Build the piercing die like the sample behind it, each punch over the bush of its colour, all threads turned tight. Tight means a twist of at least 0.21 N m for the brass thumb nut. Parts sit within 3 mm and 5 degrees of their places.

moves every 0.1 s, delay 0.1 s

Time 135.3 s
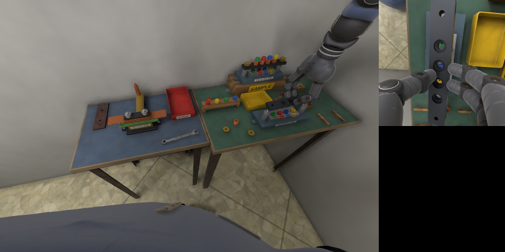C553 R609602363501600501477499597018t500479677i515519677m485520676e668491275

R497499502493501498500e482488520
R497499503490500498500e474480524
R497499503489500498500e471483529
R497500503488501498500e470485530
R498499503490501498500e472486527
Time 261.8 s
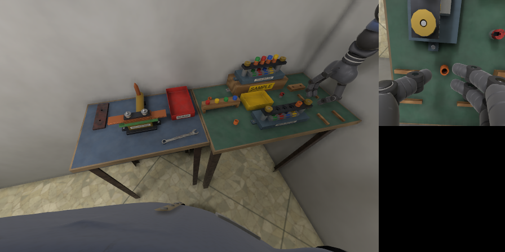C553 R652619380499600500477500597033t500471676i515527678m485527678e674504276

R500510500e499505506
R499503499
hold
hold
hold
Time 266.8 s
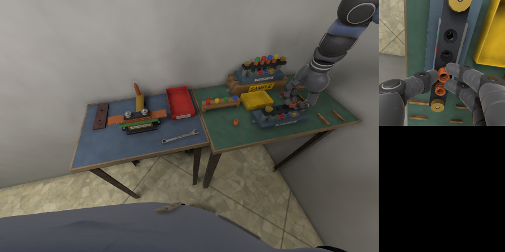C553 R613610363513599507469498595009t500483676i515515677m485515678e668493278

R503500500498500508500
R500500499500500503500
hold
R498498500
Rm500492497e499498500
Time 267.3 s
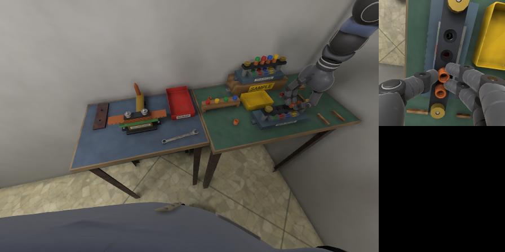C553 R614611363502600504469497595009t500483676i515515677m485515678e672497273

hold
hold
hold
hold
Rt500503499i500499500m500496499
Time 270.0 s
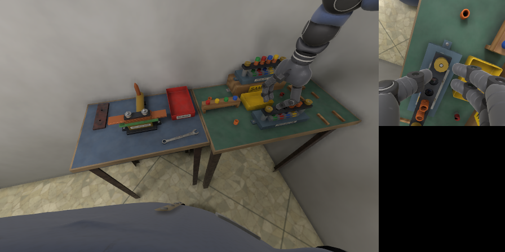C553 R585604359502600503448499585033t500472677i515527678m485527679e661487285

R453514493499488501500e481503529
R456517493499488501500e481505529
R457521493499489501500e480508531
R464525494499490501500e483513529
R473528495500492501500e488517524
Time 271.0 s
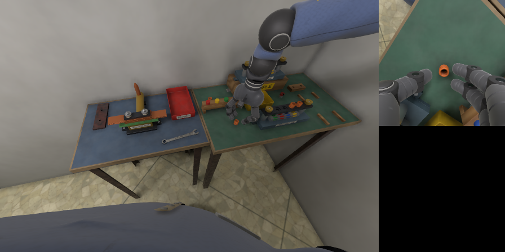C553 R555625354500600500426500567033t500472677i515527678m485527679e644494312

hold
R499507500500499500500t500505500i500495500m500494499
R499515501
R499515501t500505500m500494500
R499509499t500505500i500495500m500495500
R499503498t500505500i500495500m500495500
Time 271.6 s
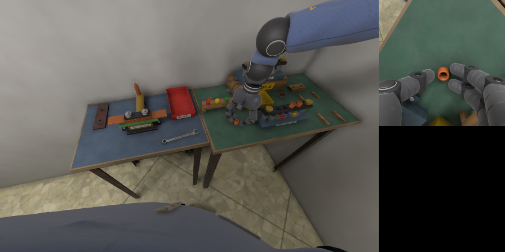C553 R555630355500600500425500566024t500476677i515523678m485522678e644498314

Rt500505500i500495500m500495500
Rt500505500i500495500m500495500
Rt500505500i500495500m500495500
R499499500t500500499i500495500m500499500
Rt500502499i500499500m500498499e499498500
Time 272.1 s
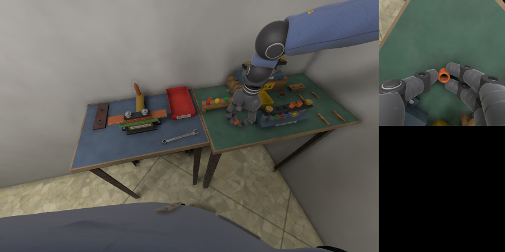C553 R555631354500600500425500566011t500483677i515516678m485516679e644499314

Rt500506498i500497499m500495498
Rt500509497i500497498m500494498
Ri500496498
R499497500i500495498m500493498
R499492499
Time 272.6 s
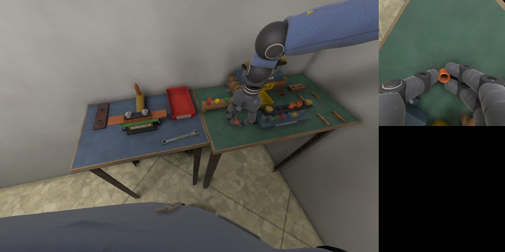C553 R555631354500600500425500566009t500484676i515515678m485516678e644498314

R499484499
R503472500500501500500
R509463501
R520460502500502500500e513480472
R529460504t500508497m500493497e518481466
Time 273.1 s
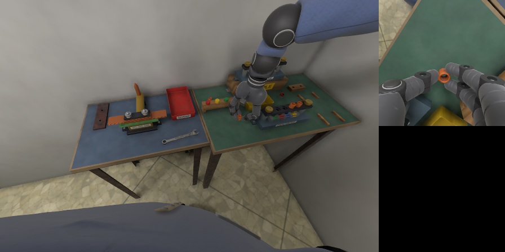C553 R557620355500600500426500567009t500484676i515515678m485516679e646492308

R537466505500502500500i500494498e522488465
R543473505500502499500t500509497m500492497
R546479506499502499500t500510496i500493497
R548484506499503499500e521502470
R549491507m500491497e520504472
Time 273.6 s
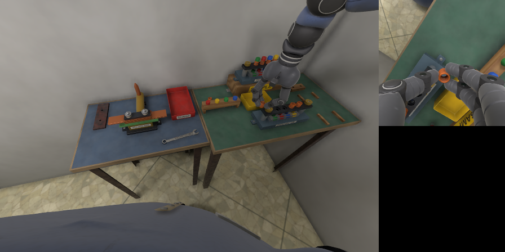C553 R579603358499600500428499570009t500484676i515515678m485515678e658486289

R548497505500502499500e519508476
R543505505e517511482
R536512504500501499500e514514488
R521515503e509513496
R507514501t500508497i500495498m500493497e505509501
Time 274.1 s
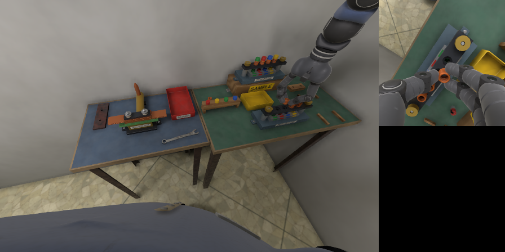C553 R604604361499600500431499572008t500484676i515515678m485515678e667490277

R500507500t500507497
Rt500507498i500496499m500494498
hold
hold
R498501498503501496500
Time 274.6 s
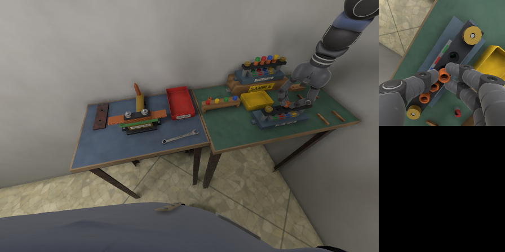C553 R606608361500600500431500572009t500484677i515515678m485516678e668492277

R496503497506500492500
R495502497505500491500
R496501498503500493500
R498502499501500496500
R499502499
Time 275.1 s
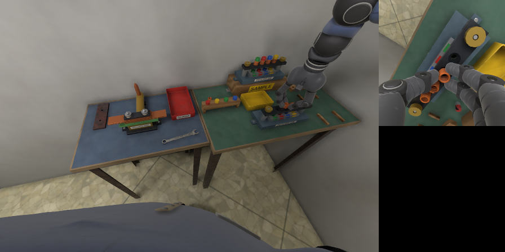C553 R605609361511599507431503573009t500484677i515515678m485516678e666490280

R499501499500500501500
R498500499499500503500
R500500500498500508500
R503500501498500512500
R503500500498500509500
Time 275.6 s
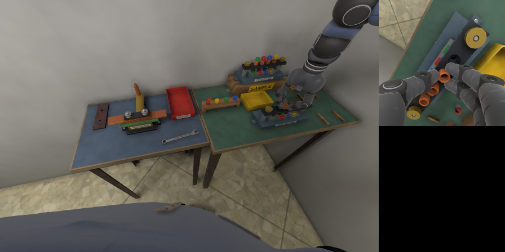C553 R605611361506600505431501573009t500484677i515515678m485516678e668492279

R500500500
hold
hold
Rt500508497i500494498m500492497
Rt500509496i500493497m500491496
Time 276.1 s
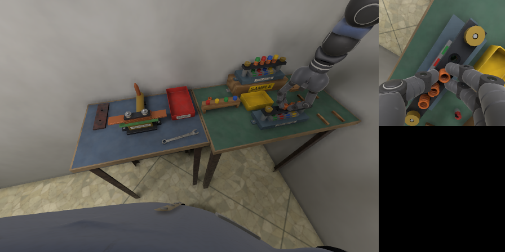C553 R606611361499600503431497573009t500484677i515515678m485516679e671496276

Rt500507497i500494498m500493497
Rt500502499i500498499m500498499
Rt500499500i500501500m500501500
R499499499t500497500i500503500m500502500
Rt500496500i500503500m500503500
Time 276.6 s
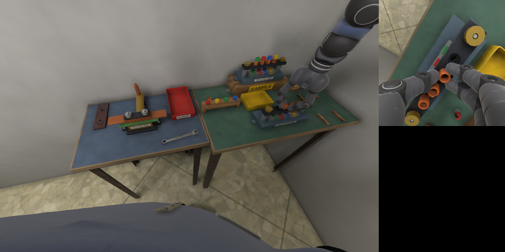C553 R606611361498600503431497573011t500484676i515516678m485517679e671496276

Rt500495500i500504500m500504500
Rt500487501i500511500m500511500
Rt500486501i500509500m500508500
Rt500491500i500506500
R498498499t500499500
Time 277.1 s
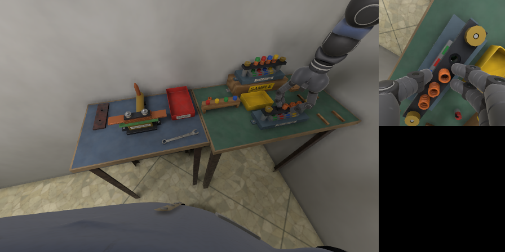C553 R606611361499600503431497573034t500470677i515526678m485527679e671496275

hold
Rt500502500
R499497500
R499492500e499496498
R497485500
R489479503500498499500
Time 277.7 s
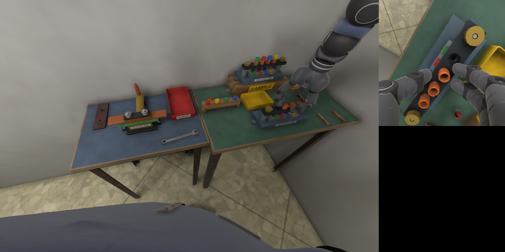C553 R606610361498600503431497573034t500471677i515527678m485527679e670495275

R480479507500497499500
R467484513499495500500e481487523
R458492518499493500500e475488532
R454497520500492499500e472491536
R454499518500491499500e472495536
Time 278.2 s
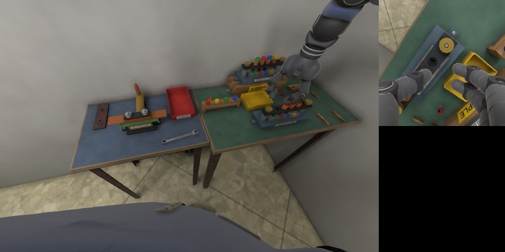C553 R592602367499600502426498567034t500471677i515527678m485527679e661487285

R453501517500490500500e472497535
R453503518500489500500e471499535
R454504519500489500500e469500534
R454506519500489500500e468502534
R454507518500489500500e468503532
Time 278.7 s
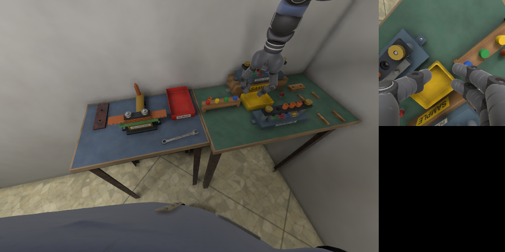C553 R567603377500600501414499551034t500471677i515527678m485527679e643484305

R455508518500489500500e467504531
R456511518500489500500e466506531
R457512518500490500500e466507529
R457516517500490501500e466511529
R459520516501491501500
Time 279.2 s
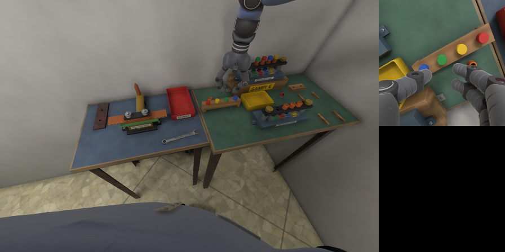C553 R543609388500600500405500532034t500471677i515527678m485527679e623485323

R466523513501493500500
R475525509500495500500
R486521505500497500500
R494515501501498500500
R498506500
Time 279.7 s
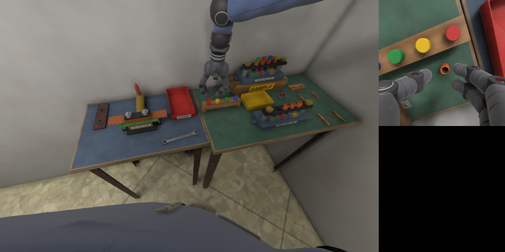C554 R527623394500600499402501521034t500471677i515527678m485527679e609493335

R499501499
hold
hold
R499507499t500505500i500496500m500495500e499505502
R499515499i500495500m500494500e499510505
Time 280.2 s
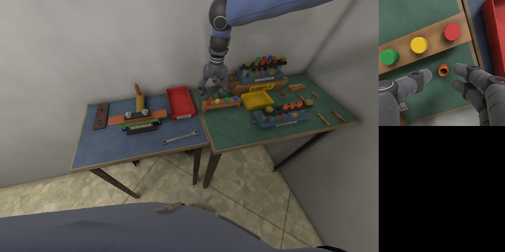C554 R527625394500600500402500520034t500471677i515527678m485527679e609495336

R499515499t500505500i500495500m500494500e500511505
R499509500t500505500i500495500m500494500e501508503
Rt500505500i500495500m500494500e501505502
Rt500505500i500495500m500494500
R499499499t500505500i500495500m500494500
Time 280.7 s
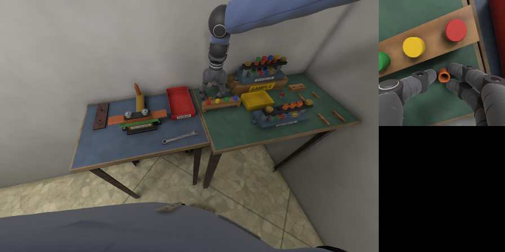C554 R527631394500600500402500520017t500480677i515519678m485518679e608498337

Rt500505500i500495500m500494500
Rt500501500i500495500m500499499
Rt500502499i500498499m500497498
Rt500506497i500496498m500494497
Rt500510496i500495497m500492497
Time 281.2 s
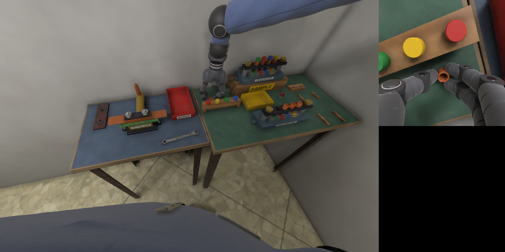C554 R527631394500600500402500520011t500482677i515515678m485515678e609498338

Rt500508497i500496498m500494498
R499498499
R499492499500501500500t500506498i500495499
R500483499500502500500
R505473496500504500500
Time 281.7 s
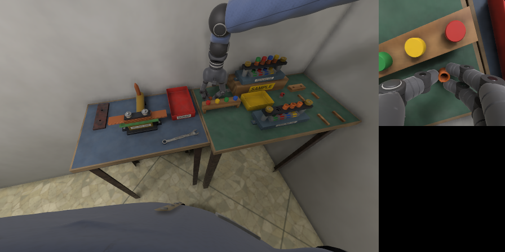C554 R527629394500600500402500521009t500484676i515516678m485514678e609498337

R512465493500507500500e514482484
R523464488500510500500t500507497i500494497e522481479
R531467483499512500500t500508497e531484475
R537473480499514500500m500494498e536489473
R541479479499516500500t500509497i500493498m500493498e538493471
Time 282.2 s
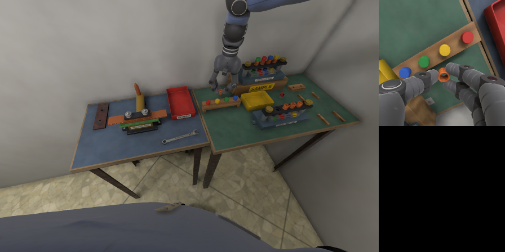C554 R539612388499600500407499538008t500484676i515515678m485514678e619488327

R542483478499516500500
R543486478499517499500
R543490477499518499500i500493497e536501469
R544492477500517499500e536502467
R545493477500516499500e536504466
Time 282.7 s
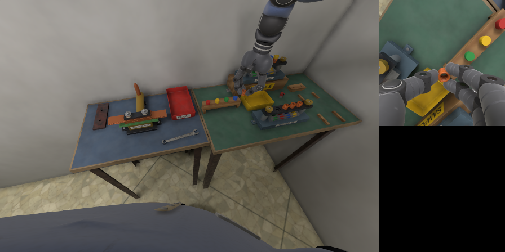C553 R564604376499600500425499566008t500484676i515515678m485513678e641485309

R544495477499516500500e534506466
R544498477499515500500e533509465
R544501477499514499500e531510466
R540504479499511499500e528512469
R534506482500509499500e524512473
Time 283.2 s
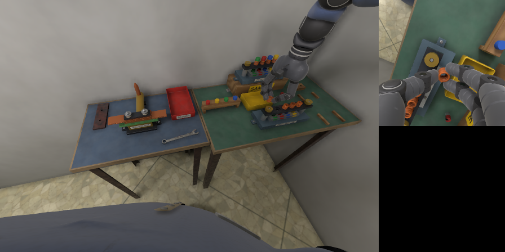C553 R589603364499600500446499584008t500484676i515515678m485513678e660489289

R522509487500506499500e515511484
R510509494
R502505498
R500501499
R499499499
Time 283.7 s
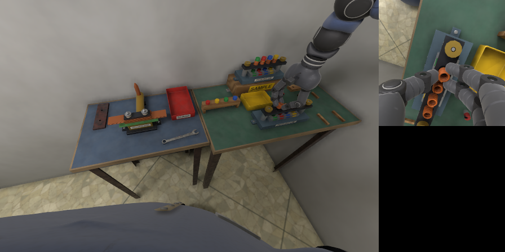C553 R597608359500600500452500588008t500484676i515515678m485513678e667493281

hold
R499499499500500499500
R498500499504500495500
R497501498508500492500
R496501497507500491500
R496501498503500492500
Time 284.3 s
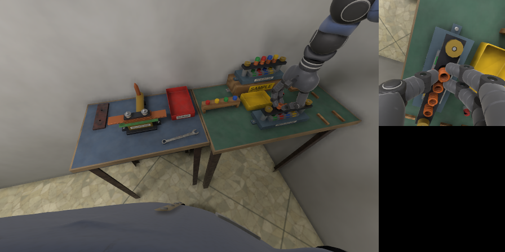C553 R597609359506600506452498588008t500484676i515515678m485513678e666492281

R497502500
R499502499
R499501499500500501500
R499500499500500503500
R501500500499500508500
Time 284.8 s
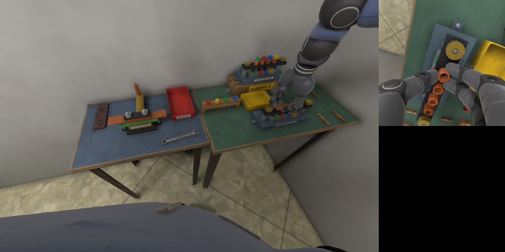C553 R597610359512599509452498588008t500484676i515515678m485513678e664491285

R503500500498500512500e520516478
R502501500498500508500
R499500500499500503500
Rt500508497i500494498m500495498
hold
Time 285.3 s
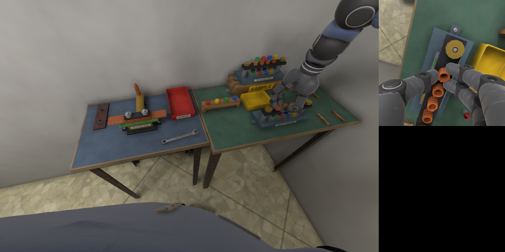C553 R597611359500600506453495588008t500484676i515515678m485513678e669495279

hold
hold
hold
R499499499
hold
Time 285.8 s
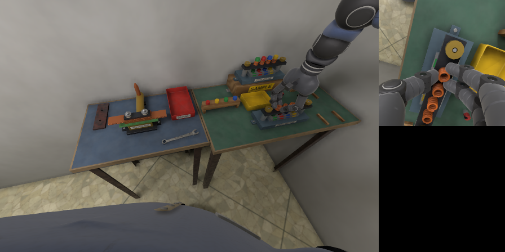C553 R598611359500600506453495588008t500484676i515515678m485514678e669496278

hold
Rt500504499i500497499m500497499
Rt500499500i500499500m500499500
Rt500498500i500501500m500501500
Rt500497500i500503500m500503500
Rt500497500i500504500m500504500
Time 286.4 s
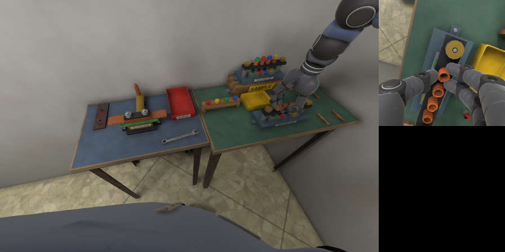C553 R598611359500600506453495588011t500482677i515516678m485514679e669496278

Rt500493500i500508500m500510500
Rt500493500i500509500m500510500
Ri500505500m500507500
hold
hold
